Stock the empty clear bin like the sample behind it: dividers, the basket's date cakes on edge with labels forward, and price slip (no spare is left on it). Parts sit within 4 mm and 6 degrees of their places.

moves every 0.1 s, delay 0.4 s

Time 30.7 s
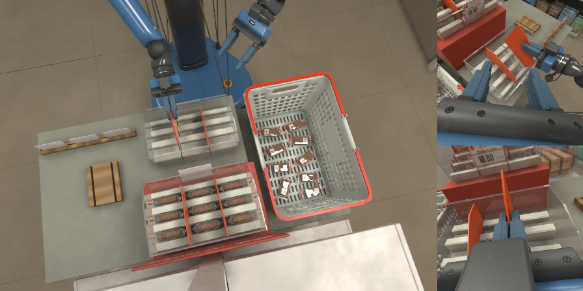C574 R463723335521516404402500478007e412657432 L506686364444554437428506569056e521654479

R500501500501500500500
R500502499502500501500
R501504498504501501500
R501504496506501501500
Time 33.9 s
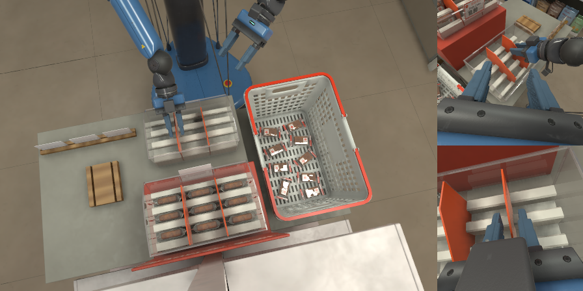C574 R464734329517560422402500478027e415657433 L506686364444554437428506569056e521654479

R500492498
hold
hold
hold
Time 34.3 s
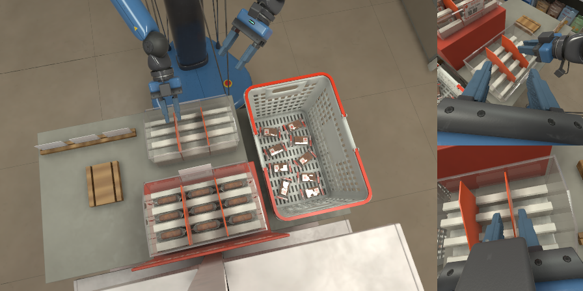C574 R463725335518559422402500478027e410655439 L506686364444554437428506569056e521654479

hold
hold
hold
hold
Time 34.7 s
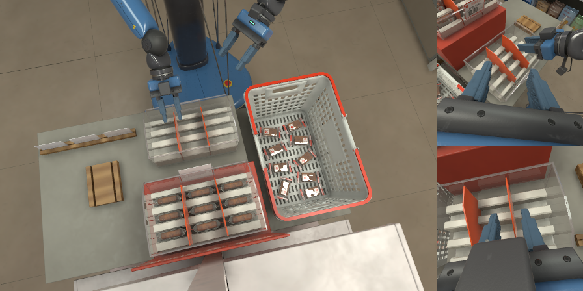C574 R463723334518559422402500478036e409655439 L506686364444554437428506569056e521654479

B500504495
B499510487
B498517477
B497524468
